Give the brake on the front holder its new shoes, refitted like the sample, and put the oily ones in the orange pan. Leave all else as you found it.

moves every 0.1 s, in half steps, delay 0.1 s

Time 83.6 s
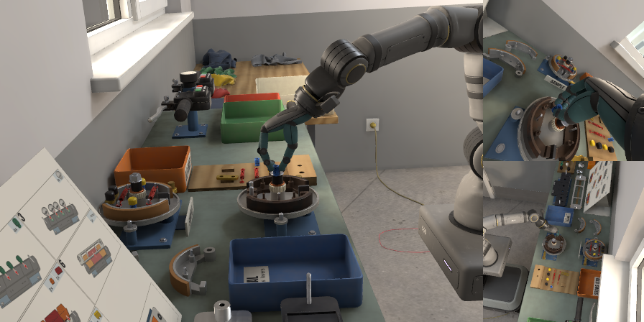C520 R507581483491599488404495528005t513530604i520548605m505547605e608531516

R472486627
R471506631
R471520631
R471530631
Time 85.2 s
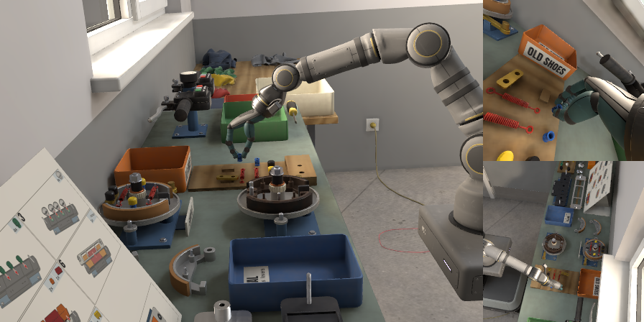C520 R489604561492599488404496528005t513530604i520548605m505547605e593542542

R500514500
hold
hold
hold
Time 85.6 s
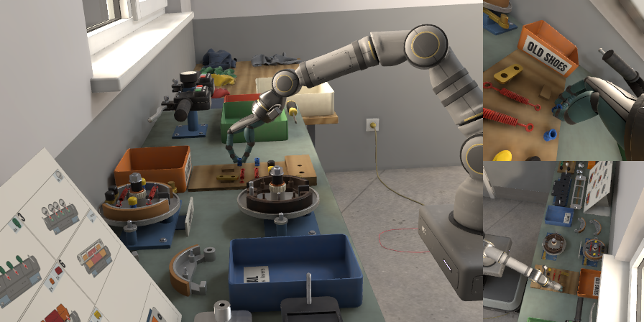C520 R489607562491599488404495528005t513530604i520548605m505547605e592543543

Rt501506499i499496499
hold
hold
hold
hold
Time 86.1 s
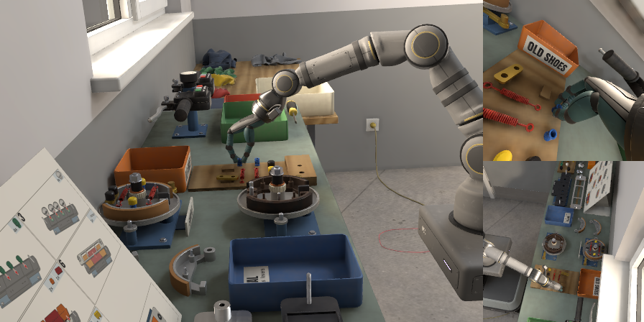C520 R489607562491599488404495528005t513530605i520548605m505547605e592543543

Rt500503499i499498499m500499499
Rt500500499i500499500m500499500
Rt500499500i500501500m500501500
Rt500499500i500502500m500502500
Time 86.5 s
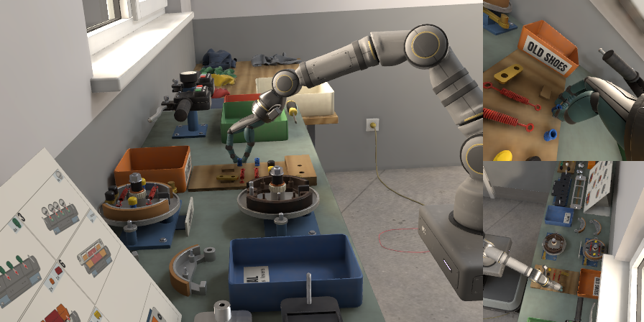C520 R489607562491599488404495528007t512529604i520549606m505548606e592543543

Rt500498500i500503500m500503500
Rt500497500i500503500m500503500
Rt500496500i500504500m500504500
Rt500498500m500504500
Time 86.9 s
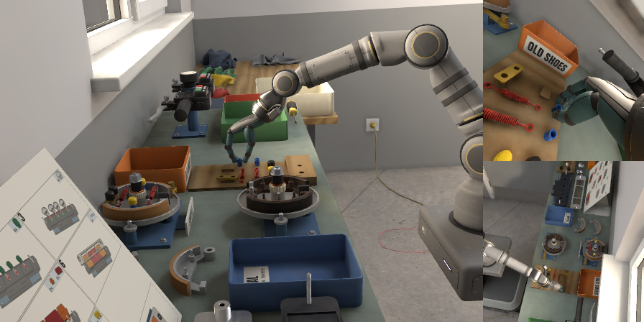C520 R489607562491599488404495528013t512526605i520552605m505551605e592543543

hold
Rm500501500
R500490500
R500472500
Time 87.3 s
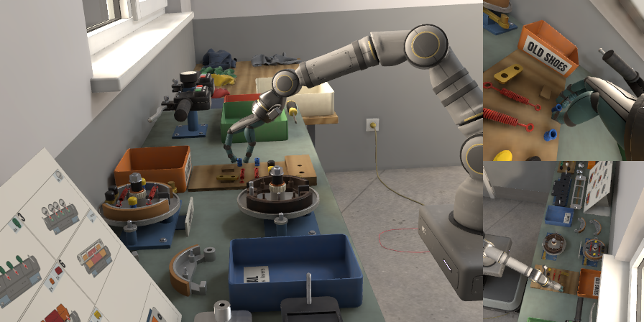C520 R489607562492599488404495528017t512525605i520554605m505554605e592543543

R503458486500506498500
R508454463501518496500
R513460439503530497500i500499500
R517466424505538497500
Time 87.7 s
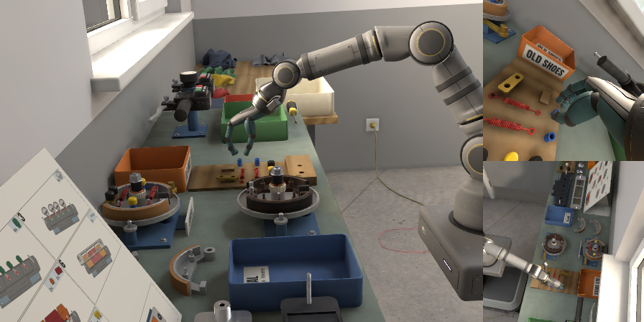C520 R490600558492599489406496534017t512525605i520554605m505554605e593540540

R520472416505542497500
R521476414505544495500
R521480414503544495500
R519482414503544495500
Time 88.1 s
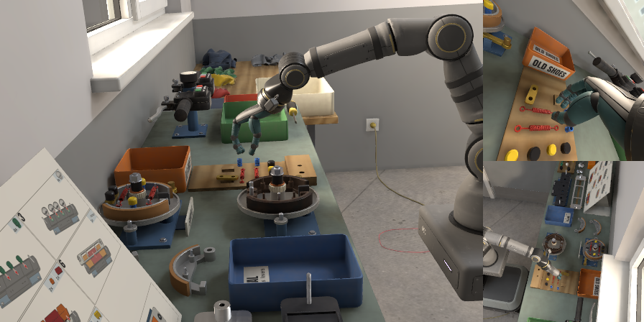C520 R494595544492599494417497556016t512525605i520553605m505554605e597535527

R519482414503544495500
R519484414503546495500
R519486414503546495500
R519488414503544495500
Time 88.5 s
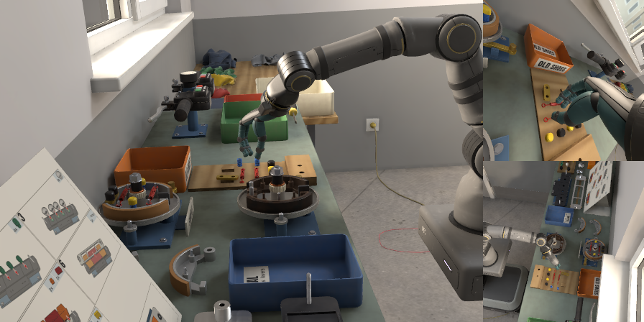C520 R497592529494600497435498576016t512525605i520553605m505554605e597535520

R519490414501544494500
R518494416501542494500
R519496424501540494500
R516500436499534494500
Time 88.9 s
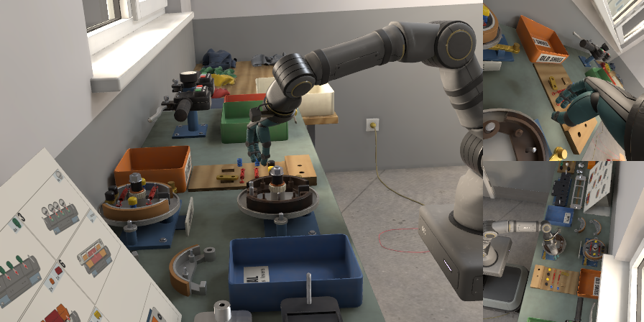C520 R501591514497600500457499590016t512525605i520553605m505554605e592537514

R512504454499524496500
R506508471499516496500
R503508484
R501506494500504498500
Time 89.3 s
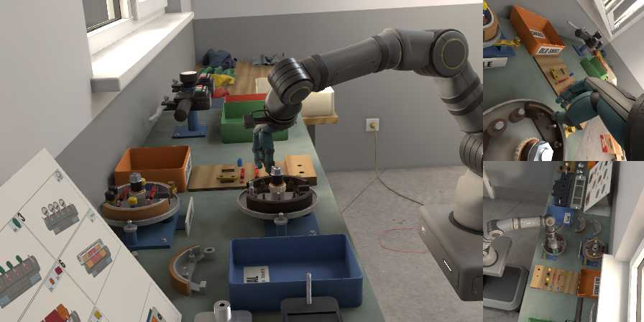C520 R503592506499600500471500596016t512525605i520553605m505554605e587540510

hold
hold
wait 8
R500512502
R499526504e496502509
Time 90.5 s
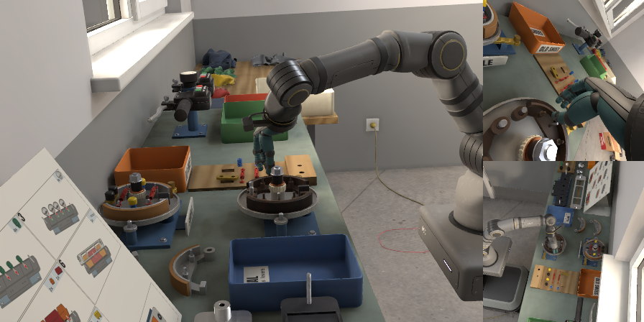C520 R503592505500600500471500596016t512525605i520553605m505554605e586541509

R499530504
R500526502498500500500
hold
R500508500
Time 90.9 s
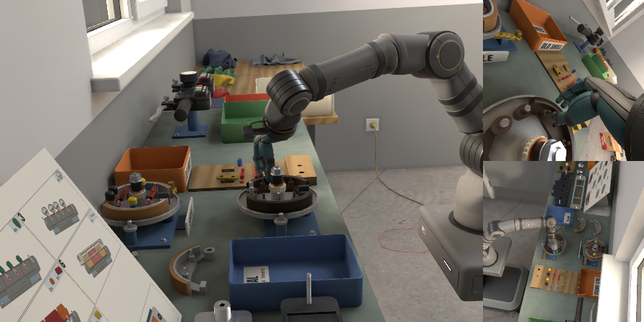C520 R503597505500600500471500596016t512525605i520553605m505554605e586541511

hold
hold
hold
Rt500503500i500497500m500497500
Rt500505500i500494500m500495500
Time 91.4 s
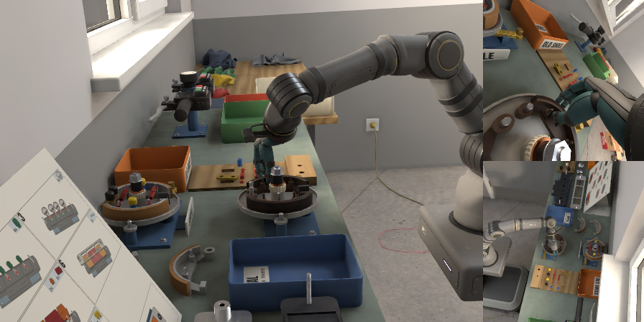C520 R503598505500600500472500596016t512525605i520553605m505554605e585542511

Rt500505500m500495500
Rt500505500i500494500m500494500
Rt501500500m500494500
Rt501504499i499497499m500498499
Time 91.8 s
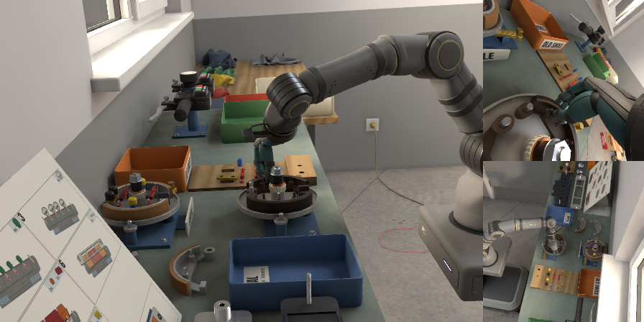C520 R503598505500600500472500596007t512529605i521548606m505548606e585542511

Rt501511496i498495497m500496497
Rt502518493i498493497m499494496
R500496502t502519493i498492497m499493496
R502484502i498491497m499492496
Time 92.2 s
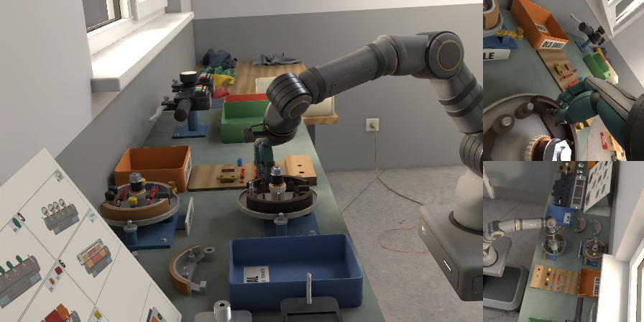C520 R503598505500600500471500596005t513530604i520547605m505548605e585542511

R500468502
R500456502t501517493
R500452502
R502460502
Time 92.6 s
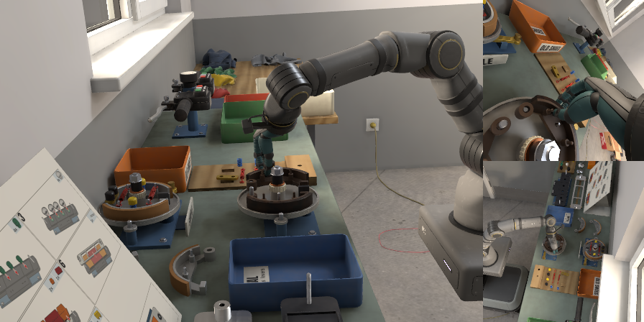C520 R503593505500600500471500596005t513530604i520547606m505547605e586541511

R502470502
R500482502
R500490500
hold
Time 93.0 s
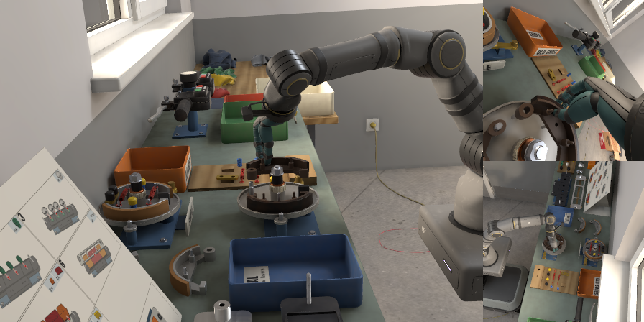C520 R503588505500600500471500596005t512530604i520547606m505547605e586541510

hold
hold
B501499500
B505494500
B514483500
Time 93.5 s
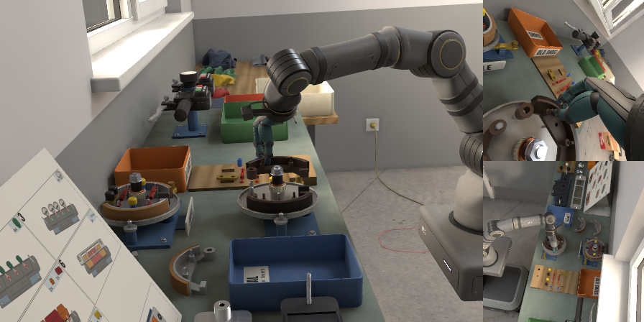C520 R503587505500600500471500596005t512530604i520547606m505547605e586541510

B524472501
B533463501
B537458501
R498500502 B538456501
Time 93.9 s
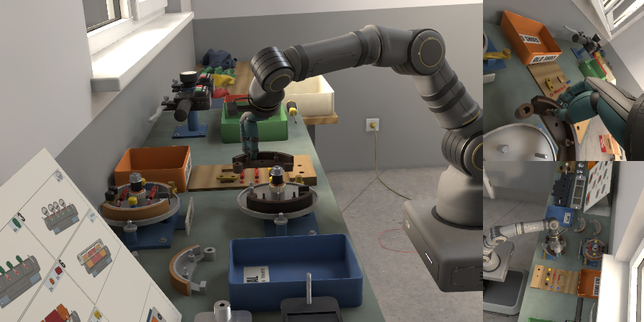C520 R494587516500600500471500596005t512530604i520547606m505547605e577541521

B535459502
B530466501
B522475501
B511487500
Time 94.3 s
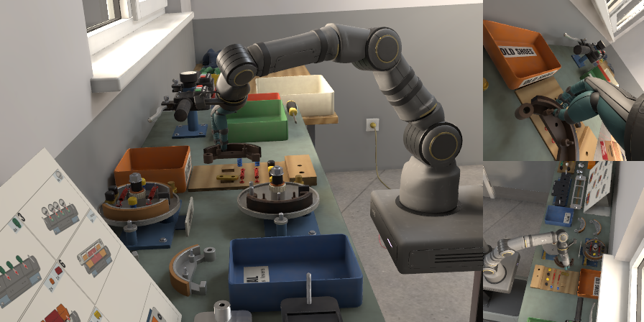C520 R479588533500600500471500596005t512530604i520547606m505547605e562541538

hold
hold
hold
hold
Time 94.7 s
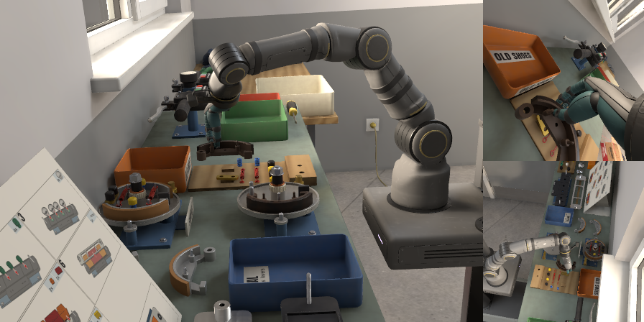C520 R477587536500600500471500596005t512530604i520547606m505547605e560541541

hold
hold
R495492503500492500500
R487488503500484500500
R479486504500474498500t500517493
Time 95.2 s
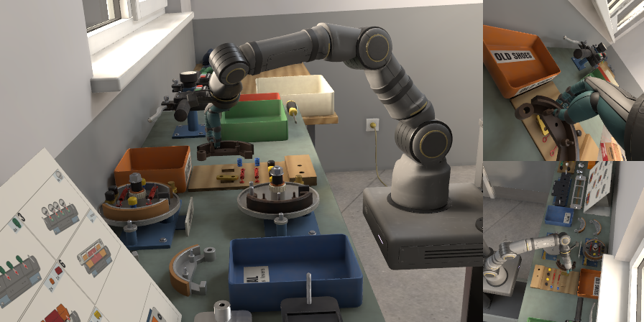C520 R477587536500600500470500595005t512530604i520547606m505547605e560541541

R472488504500464498500
R468492505500458498500
R466494507500454500500
R464496506500454500500
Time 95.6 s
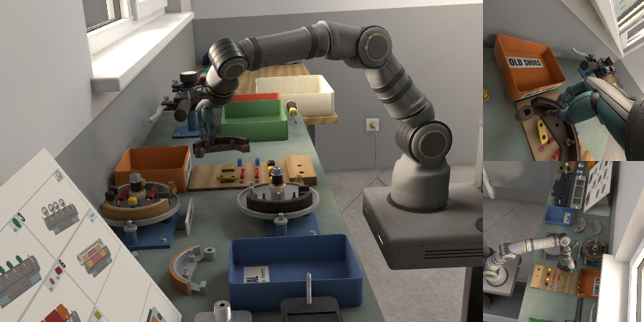C520 R472585536501600500452500588004t511530604i520547605m505548605e560541543

R464496504500454500500
R464498504502454498500
R466498507502454498500
R464500504502454500500
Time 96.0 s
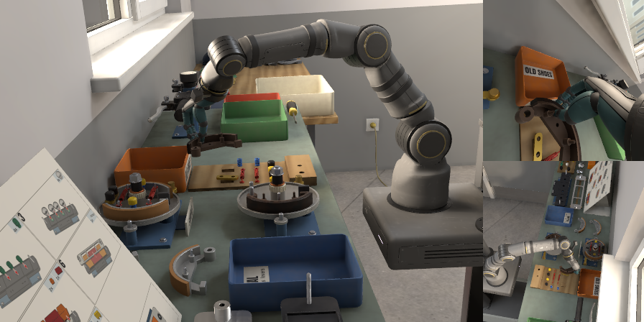C520 R466585537501600501430500571004t511530604i520546605m505548605e560540545

R464500506500454500500
R464502506500454500500
R466502505500454500500t502517494
R466502505502454500500
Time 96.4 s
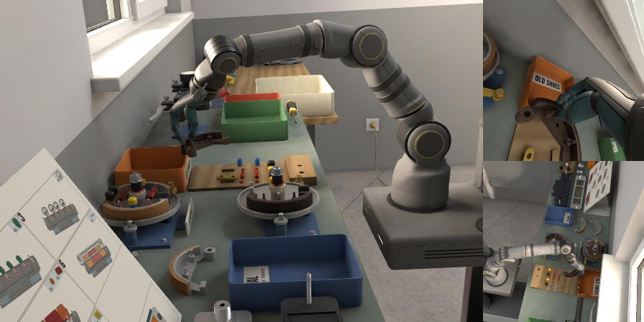C520 R460585538502600503413500549004t511530604i520546605m505548605e559541548

R466502505502454500500
R464504506502454500500
R464504506500454500500
R464506506502454500500
